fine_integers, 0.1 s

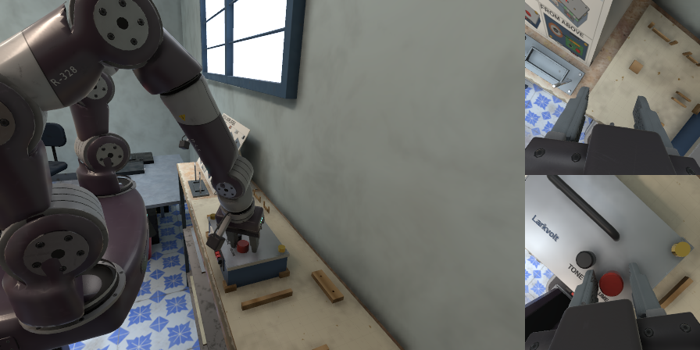R 367 -63 945, 22 30 -93, 80 -60 0, 42. L 375 330 1009, 29 13 -95, 42 -91 0, 60. Base. Camera 196 -556 1336, 36 85 -38, 93 -37 5
36659,-6255,94543,-26191,-12990,-5074,4220,37471,33047,100889,-29661,-6461,-4786,5970,0,0,0

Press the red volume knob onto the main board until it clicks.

36548,-6225,94758,-26206,-13034,-5072,4220,37369,33069,100877,-29664,-6461,-4788,5970,-19,4,1
